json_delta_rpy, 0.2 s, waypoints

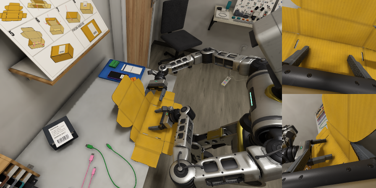R 517 -45 76, 1 95 -30, 82 -18 -54, 110. L 470 53 18, 73 1 -69, 1 -100 0, 110. Base. Camera 410 526 770, 20 -63 -75, -94 -35 5

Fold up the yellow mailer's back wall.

{"right": {"position": {"x": -17.2, "y": -3.0, "z": -4.4}, "rotation": {"roll": -3.8, "pitch": -12.2, "yaw": 6.9}}, "left": {"position": {"x": -2.7, "y": 2.6, "z": -16.6}, "rotation": {"roll": -0.1, "pitch": 2.5, "yaw": 0.1}}, "base": {"forward": 0.0, "left": -0.1, "turn_left": 0.0}}
